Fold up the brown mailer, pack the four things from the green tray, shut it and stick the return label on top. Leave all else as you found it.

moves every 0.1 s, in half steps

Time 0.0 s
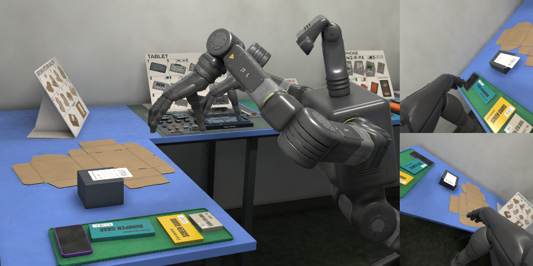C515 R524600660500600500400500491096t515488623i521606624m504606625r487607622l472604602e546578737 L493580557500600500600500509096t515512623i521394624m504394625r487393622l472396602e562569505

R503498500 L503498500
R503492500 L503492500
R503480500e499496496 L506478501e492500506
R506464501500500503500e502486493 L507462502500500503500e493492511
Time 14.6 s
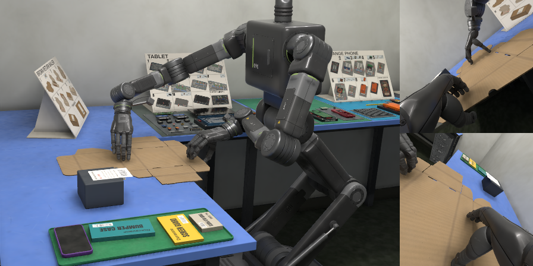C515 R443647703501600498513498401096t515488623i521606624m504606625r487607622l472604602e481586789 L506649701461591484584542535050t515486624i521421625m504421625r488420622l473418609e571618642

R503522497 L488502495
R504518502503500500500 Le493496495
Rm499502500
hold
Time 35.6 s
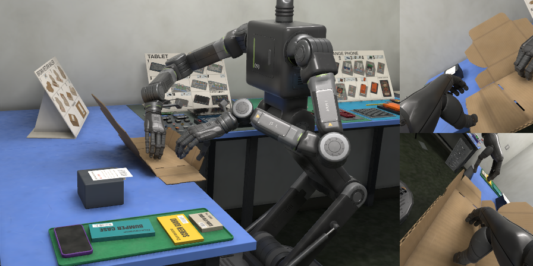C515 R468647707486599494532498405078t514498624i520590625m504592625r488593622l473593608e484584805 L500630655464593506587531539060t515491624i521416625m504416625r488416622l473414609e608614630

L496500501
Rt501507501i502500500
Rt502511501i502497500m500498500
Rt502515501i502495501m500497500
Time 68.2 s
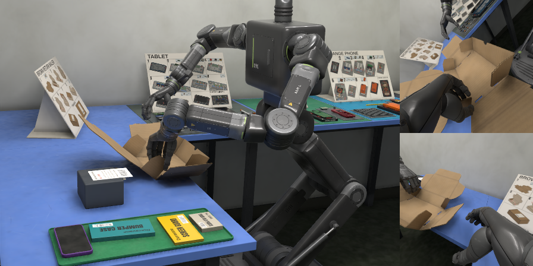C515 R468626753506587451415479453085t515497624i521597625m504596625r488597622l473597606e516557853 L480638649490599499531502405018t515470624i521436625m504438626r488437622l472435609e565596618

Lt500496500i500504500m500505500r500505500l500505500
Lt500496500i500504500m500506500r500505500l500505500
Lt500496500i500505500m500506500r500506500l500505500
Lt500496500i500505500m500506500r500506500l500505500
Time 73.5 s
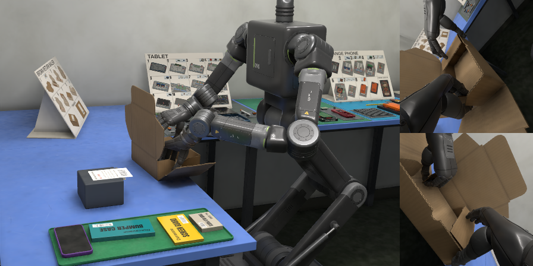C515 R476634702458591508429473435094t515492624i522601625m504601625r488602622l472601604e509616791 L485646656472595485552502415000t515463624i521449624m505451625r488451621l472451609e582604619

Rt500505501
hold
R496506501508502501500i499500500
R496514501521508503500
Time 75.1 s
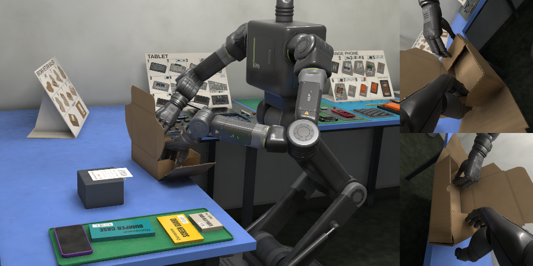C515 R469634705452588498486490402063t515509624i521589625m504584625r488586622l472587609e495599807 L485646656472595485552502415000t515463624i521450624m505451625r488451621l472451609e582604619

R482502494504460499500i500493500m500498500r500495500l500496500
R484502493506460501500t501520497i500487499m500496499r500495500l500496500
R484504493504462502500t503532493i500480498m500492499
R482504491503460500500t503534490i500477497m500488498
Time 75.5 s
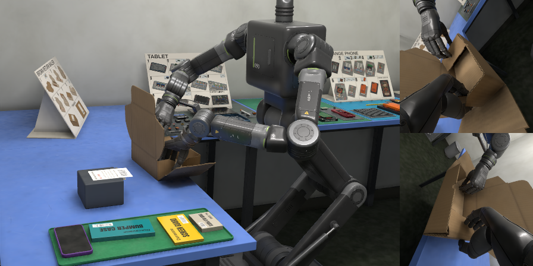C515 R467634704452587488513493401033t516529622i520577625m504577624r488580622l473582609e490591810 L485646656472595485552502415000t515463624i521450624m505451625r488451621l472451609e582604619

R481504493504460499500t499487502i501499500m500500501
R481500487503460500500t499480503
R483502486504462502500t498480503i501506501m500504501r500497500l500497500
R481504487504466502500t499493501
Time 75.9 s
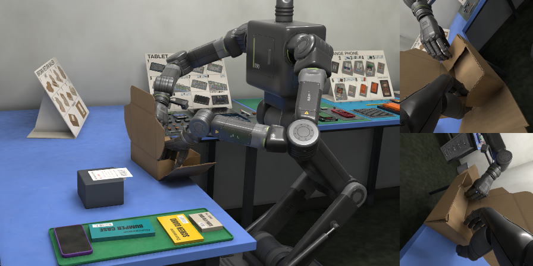C515 R464634702456587477539496408051t515512625i521579625m504578625r488578622l473581609e484582810 L485646656472595485552502415000t515463624i521450624m505451624r488451621l472451609e582604619

R481508487499474506500t500503500i500501501m500498500r500495500l500494500
R480518488495486512500t501513499i500496500r500496500e494496492
R482528491491496520500t501513498i500495499m500499500
R485532494488502526500t500508499i500495499
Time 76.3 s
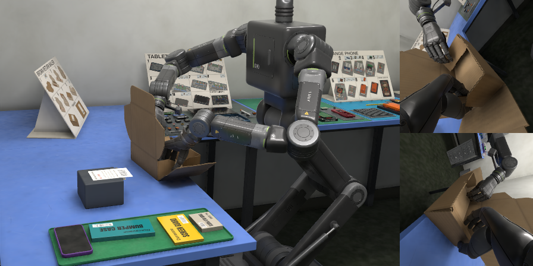C515 R461637699450581470547496412038t516524624i521577625m504576625r488574622l473576609e483580808 L485646656472595485552502415000t515463624i521450624m505451624r488451621l472451609e582604619

R487534497486502530500t500504499i500494499m500498499r500497500l500498500
R488534502486502530500t500502500m500497500r500497500l500497500
R491528502490502522500t500502500i500496500r500497500l500497500
R494516502t500502500i500496500m500498500r500498500l500497500
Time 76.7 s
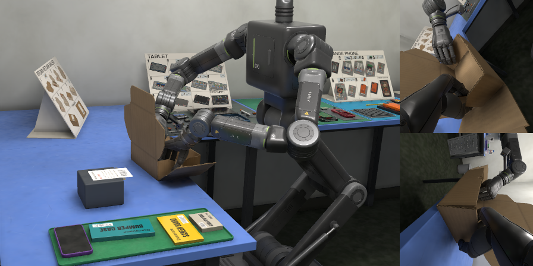C515 R459642699437569463547496412033t515526623i521575625m504573625r488571622l473573609e489589811 L485646656472595485552502415000t515463624i521450624m505451624r488451621l472451609e582604619

R494506499498500504500t500503500i500496500m500498500r500498500
Rt500504499i500495500m500497500r500498500l500498500
Rt500506499i500494500m500497500r500498500l500498500
Rt500506499i500493500m500497500r500497500l500498500
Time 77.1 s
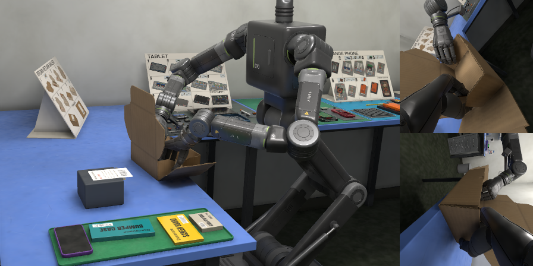C515 R459643699437568463547496412026t515530623i521572625m504570625r488569622l473570609e490590811 L485646656472595485552502415000t515463624i521450624m505451624r488451621l472451609e582604619

Rt500507498i500493499m500497499l500497500
Rt501508498i500492498m500496499r500497500l500497500
Rt501509497i500492498l500497500
R497500500t501510498m500497500
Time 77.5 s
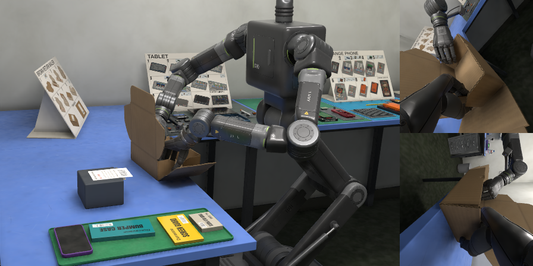C515 R458643700437568463547496412020t515532622i521569625m504567624r488566622l473567609e490590811 L485646656472595485552502415000t515463624i521450624m505451624r488451621l472451609e582604619

R496498501i499493499r500499500
R495496504t501510498i499492499m500498500r500499500l500499500
R493496504t501511496i499490498m500497499
R491496505t501513496i500487497m500494499r500498500l500498500
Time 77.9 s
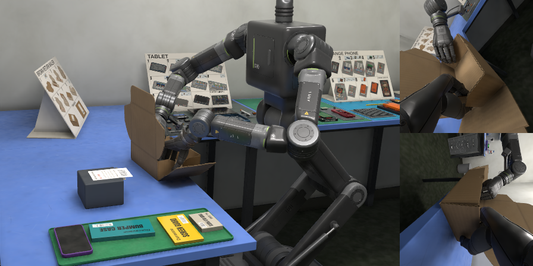C515 R458642700437568463547496412018t516535622i521570625m504567625r488564622l473566609e489589812 L485646656472595485552502415000t515463624i521450624m505451624r488451621l472451609e582604619

R490496506t501514495i500485496m500493498r500497500l500498500
R491498508
Rt501514495i499483496m500492497r500496498
Rt501515494i499483495m501491497r500495498
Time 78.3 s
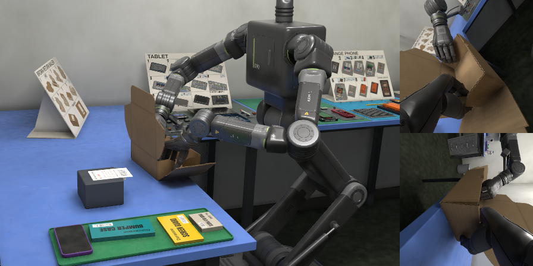C515 R458642701437568462548496412017t516536622i522570626m504567625r488563622l473564609e489588812 L485646656472595485552502415000t515463624i521449624m505451625r488451621l472451609e582605619

R490498506t501516494i499482495
R490498506t501517493r500497499
Rt500518493i499481495m500491497
Rt500519492i498481494m500490496r501496499
Rt500520492i498480494
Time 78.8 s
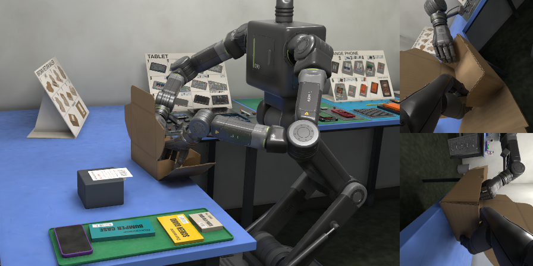C515 R458642701437568462548496412017t517537623i522570626m504567625r487563622l473564609e489588812 L485646656472595485552502415000t515463624i521449624m505451625r488451621l472451609e582605619

R490498506t501521491i498479494
R489496509
Rt501522490i499478493m500489496
hold
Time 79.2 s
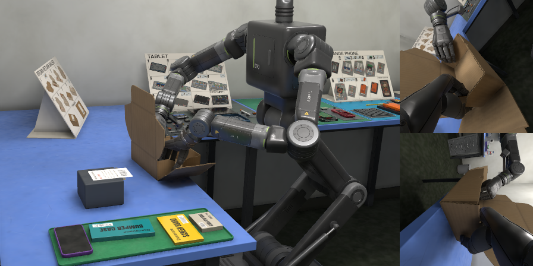C515 R458642701437568462548496412016t517537623i521569626m504567625r488563622l473564609e489588813 L485646656472595485552502415000t515463624i521449624m504451625r488451621l472451609e582605619

R488498507t501524489i500477492m500488495r500495498
hold
hold
Rt501524488i498478492m501487495l500499500
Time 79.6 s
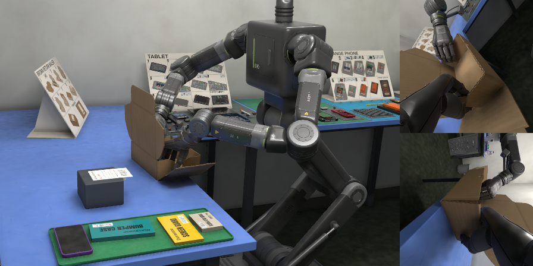C515 R458642701437568463548496412010t517539622i522565625m504564624r487563621l473564609e489588813 L485646656472595485552502415000t515463624i521449624m504451625r488451621l472451609e582605619

Rt500523489i498480493l500497500
hold
R493500501i500486495m500490497r501494498l500498500
R494504499t500522489i500485495
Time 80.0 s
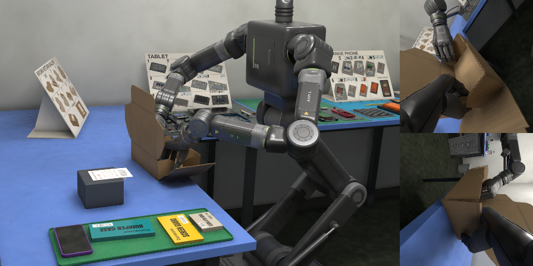C515 R457642702437568463548496412004t517542621i520560624m505561623r488562621l472563609e489588813 L485646656472595485552502415000t515463624i521449624m504451625r488451621l472451609e582604619

Rm500490496l501498500
Rt500523489m500490496r500495499
R493496501
R494494502
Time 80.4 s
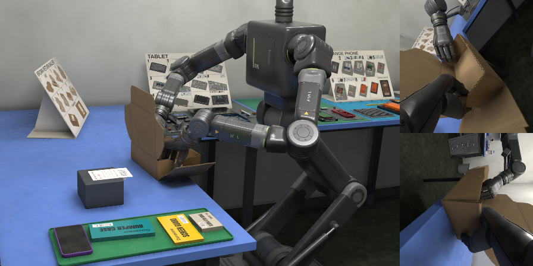C515 R457642702437568463548496412004t516541622i521560624m504561624r487561621l473562609e489588813 L485646656472595485552502415000t515463624i521449624m505451625r488451621l472451609e582605619

R493492501t500524488i499484494m500489495r501494498l500498499
R493494501
hold
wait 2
R493506501t499518492i501488496m501490496r500495499l501499500
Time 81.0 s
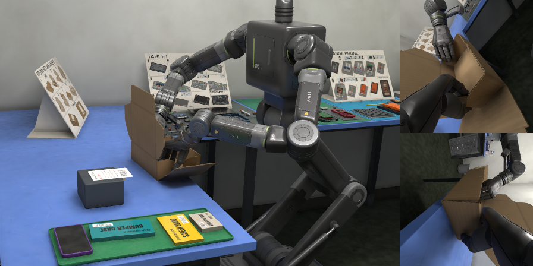C515 R458642702437568463548496412004t516541622i520559624m503560624r488561621l472562609e489587813 L485646656472595485552502415000t515463624i521449624m505451625r488451621l472451609e582605619

R493520501t498514495i501490497m501491497r500496499
R493532498t498512496i500491497m501492497
R493542501t498511496i499493498m501493498l501500500
R493544501t500510497i500495499m501494498
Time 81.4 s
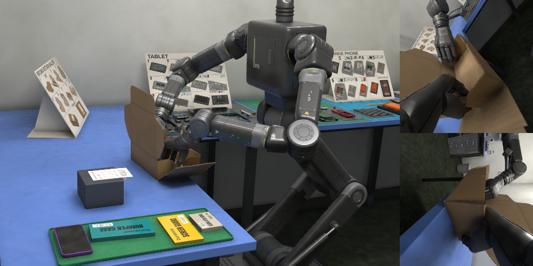C515 R458644701437567462547495412005t512539623i520558624m504559624r488560621l473562609e489589812 L485646656471595485552502415000t515463624i521449624m504451625r488451621l472451609e582604619

R493540504t505513495i500494498m501497499r500499500l499500500
R493540504t505512495i500495498m500498499l499500500
R493540504t506512496m500498500
R493540504
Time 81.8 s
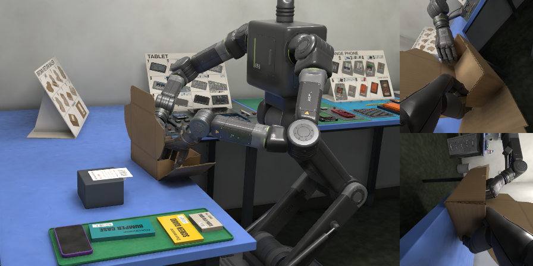C515 R458645701438569463547494412005t511538623i521558624m504559624r488560621l472562609e489589811 L485646656471595485552502415000t515463624i521449624m504451625r488451621l472451609e581605619

R493542504r500498499
Ri500496499
Rt505512496
Rr500499500
hold
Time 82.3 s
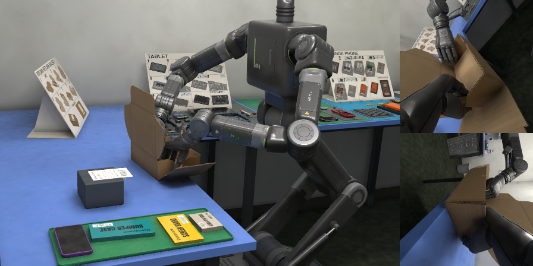C515 R458645701439570463547495412005t511538623i521557624m504559624r487560621l472562609e488588811 L485646656471595485552502415000t515463624i521449624m504451625r488451621l472451609e581605619

hold
R493534504t506514495i500495498l500499500 L506520495t502480493
R493528504t506518493i500493497m500497498r500498499 L506508495t501484494
L505506496t500495498i500503499m500502499
Rt506519493i500492497m500496498 Lt500502500i500501499m500501499l500499500
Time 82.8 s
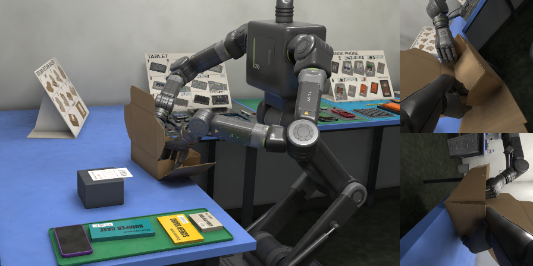C515 R458645701439570464547495412005t511538623i521557624m504559624r487559621l472561609e489589811 L485646655473595485552501415000t516462624i521447625m504450625r488451621l472451609e581604619

Rl500499500 Lt500503500i500500499m500500499r500499500l500498500
Lt500502500i500499499m500498499r500498500l500497500
Lt500502500i500498500r500497500l500497500
Lt500506500i500493500m500492500r500492500l500493500
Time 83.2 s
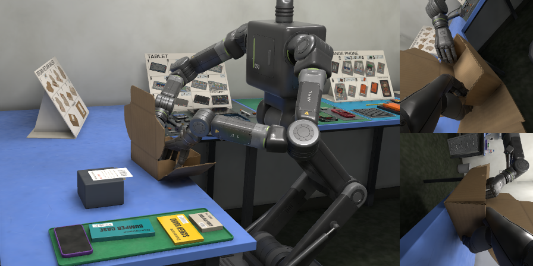C515 R458645701438570464547495412004t511538623i521557624m504559624r487559621l472560609e489589811 L486646655473595484552500415002t515465624i521447624m504448624r488449621l472449609e582604619

Lt500513500i500485501m500485501r500484501l499484500
Lt500515501i500482502l500484500
Lt501516501i500483502m500491501
Lt501515501i500487501r499496500l501494500
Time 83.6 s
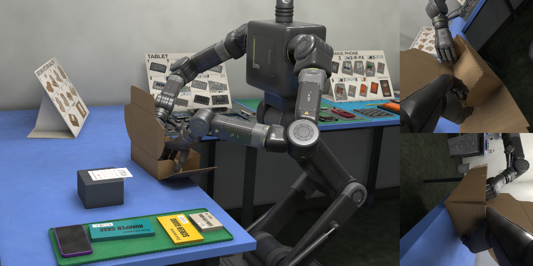C515 R458645701438570464547495412004t511538623i521557624m504559624r487560621l472560609e489589811 L486646656473595484552501415023t514471623i521432625m504434625r488434622l472432609e582604619

Lt501514501i500491501
L499500496t501515501i500493501m500497500r500497500l500497500
L508470501t501506502
L518436506t501505501i500499500m500493500r500493500l500493500
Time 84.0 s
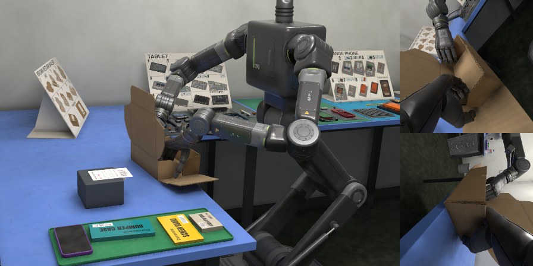C515 R458645701438570464547495412004t511538623i521557624m504559624r487560621l472560609e489589811 L487644656474595484552500415042t515484624i521422626m504431625r488431622l472429609e582604618

R494528505 L525414505502498499500t500504501i500497500m500489500r500489500l500490500
L529420494507494496500t500509500i500492500m500484500r500488500l500484500
L531440474515486493500t500510500i500490500m500486500r500487500l501489500
L532458457522480489500r500491500l501494500
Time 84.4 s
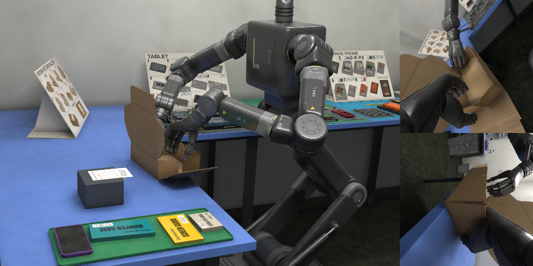C515 R457645701438570463547495412004t511539623i521557624m504559624r487560621l472560609e489589811 L493629655476596487556503417060t515491625i521415626m504416626r488418622l472413610e586598613

L535468448525476487500t500503500l500498500
L535472442527474485500l500498500
L534474441528474487500
L534474441528476487500l500499500
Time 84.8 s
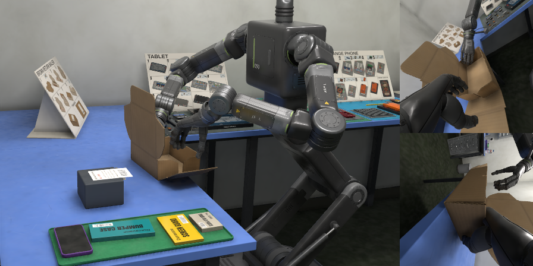C515 R458645701438570463547495412004t511539623i521557624m504559624r487560621l472560609e489589811 L501623644485599502570512429066t515494625i521412626m504412625r488413622l473411609e596592608

L535478442525476487500
L535482442525476487500
L530492446525474490500
L527500451525472490500
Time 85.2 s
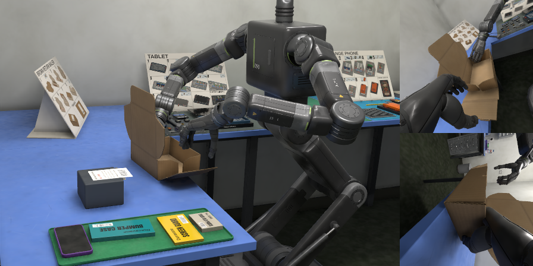C515 R458645701438570463547495412004t511539623i521557624m504559624r487560621l472560609e489588811 L509619634490598518582518445066t515494625i521412626m504412625r488413622l473410609e607585605

L525512455524472491500
L524516457525472492500
L524522457523472494500
L524522457523470494500
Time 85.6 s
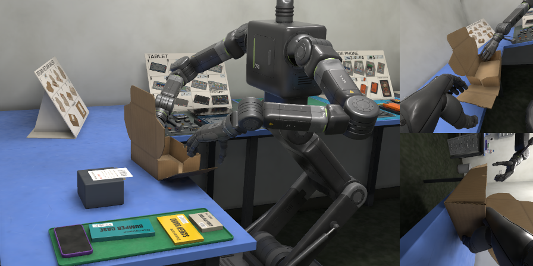C515 R458645701438570463547495412004t511538623i521557624m504559624r487560621l472560609e489588811 L515621625490594533592522466066t515494625i521412626m504412625r488413622l473410609e617582605

L524522457522470492500
L522520461522472492500
L512514474515482496500e518490503
hold
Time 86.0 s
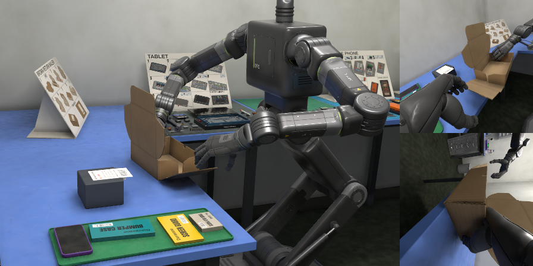C515 R458645701438570464547495412004t511538623i521557624m504559624r487560621l472560609e489588811 L520625618487589544597521486066t515494625i521412626m504412625r488413622l473410609e623580606

hold
hold
hold
hold
L496500501
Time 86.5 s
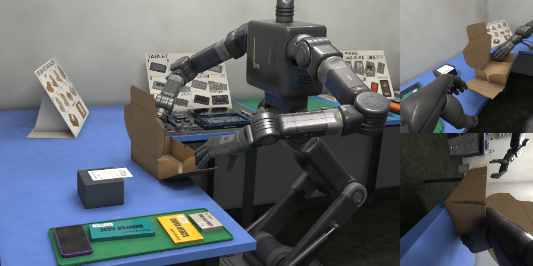C515 R458645701438570464547495412004t511538623i521557624m504559624r487560621l472560609e489588811 L519625618486589544597521487066t515494625i521412626m504412625r488413622l473410609e623579606

L493502504
hold
hold
hold
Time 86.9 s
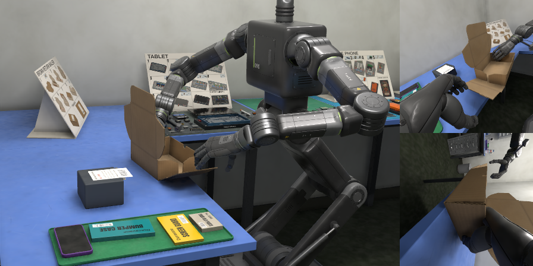C515 R458645701438570464547495412004t511538623i521557624m504559624r487560621l472560609e489588811 L519625619487589544597521487066t515494625i521412626m504412625r488413622l473410609e623579606

L494538508504498499500
L491574518507494496500
L487578529509492498500
L481544534
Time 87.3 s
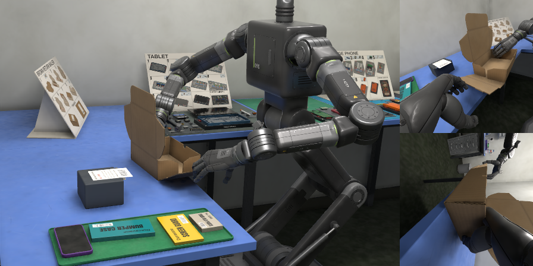C515 R458645701438570464547495412004t511538623i521557624m504559624r487560621l472560609e489588811 L518637622485587548597521491066t515494625i521412626m504412625r488413622l473410609e621587610

L475494545495494507500
L470454554486494514500
L464436569481494521500
L457438580481496521500
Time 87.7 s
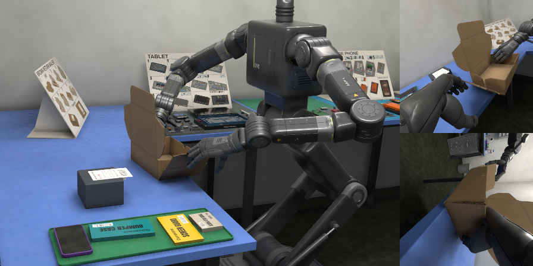C515 R457645701438570463547495412004t511539623i521557624m504559624r487560621l472560609e489588811 L511629634475589539595530492066t515494625i521413626m504412625r488413622l473410609e622585609

L453446581479502515500
L454458572474510509500t500498500i500502500m500502500r500501500l500502500
L453472560471516503500t500497500i500501500m500501500
L457482551469520500500t501489500i500505500m500503500
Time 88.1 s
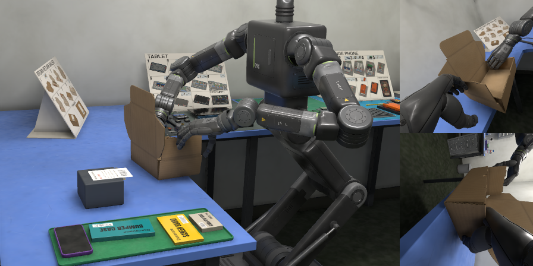C515 R457645701438570463547495412004t511539623i521557624m504559624r487560621l472560609e489588811 L503622647473593524592533480063t515492625i520415626m504414625r488413622l473412609e614590609

L461494543469524500500t501481498i500509499m500506499
L465504537469526503500t500501500i501499500m500501500
L469512531471526503500
L471512527471526503500t499509500i501496500m500500501r500504500l500503500
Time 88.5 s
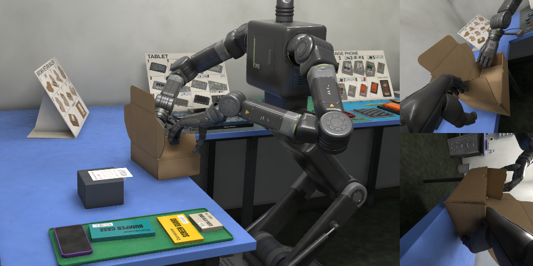C515 R457645701438570463547495412004t511538623i521557624m504559624r487560621l472560609e489588811 L496622653474596509586527457056t515488625i521420625m504415625r488414622l473412609e601595610

L471516522470526504500t500502500i501496500m500502500
L474518516471528506500
L478522511474528506500i501494500
L480522507474528506500t500497500i500499501m500503500r500502500l500503500
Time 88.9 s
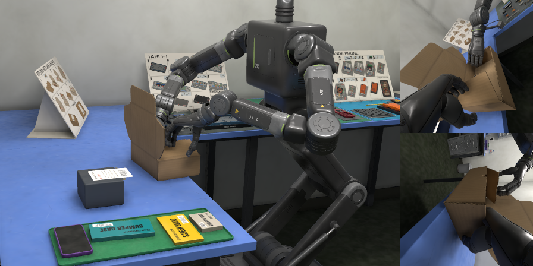C515 R457645701438570464547495412004t511538623i521557624m504559624r487560621l472560609e489588811 L492626656471595495575520437055t515488624i522419625m504418625r488417622l473415609e593596611

L480524507474528506500t500496500i500502500m500501500r500503500
L480524504472528507500t500489499i499507500m500503500
L482526500474528509500t501481497i499511499m500505499
L485530494475528510500t501484498i499510499m500506499r500503500l500503500
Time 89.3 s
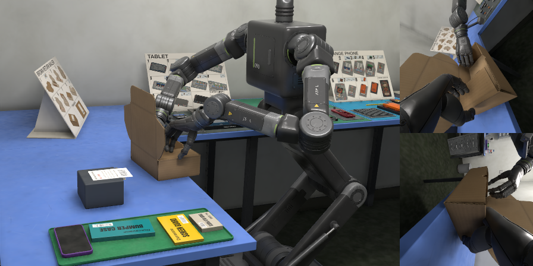C515 R457645701438570464547495412004t511539623i521557624m504559624r487560621l472560609e489588811 L489630656463591484560511421035t516475623i521426625m504422625r488420622l473418609e589596611

L486532493476526509500t501486498i500509499m500507499
L485532492478522511500t499507502i500499501m500501501l500503500
L484538493482514513500t500508503r500507500l500507500
L482542494487504516500t502502501i500501500m500499500r500508500l500507500
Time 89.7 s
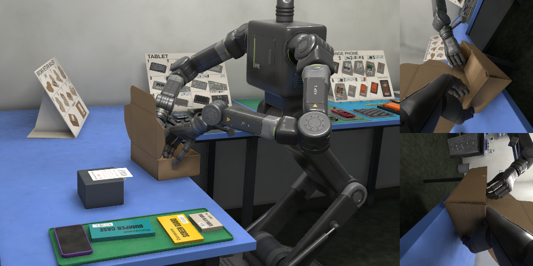C515 R457645701438570464547495412004t511538623i521557624m504559624r487560621l472560609e489588811 L486635654453585477549504413035t515476624i520426626m504425626r488425622l473424609e588596611

L484538493487498522500t501495499i501504499m500501499r500508500l500507500
L490536491485498528500
L495536491483498530500
L498532491485498526500t500496499i500503500m500501500
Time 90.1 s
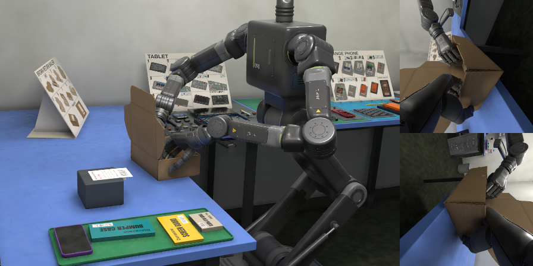C515 R457645701438570464547495412004t511538623i521557624m504559624r487560621l472560609e489589811 L484641653438572468549504413029t515472623i521429625m504426624r488431622l472429609e593601615

L498522494492498515500t500495499i500504500
Lt501495499i500505499m500502500l500501500
Lt501495499i500506499m500502500r500501500
L496502498500500500500t501494499i500506499m500503500l500502500
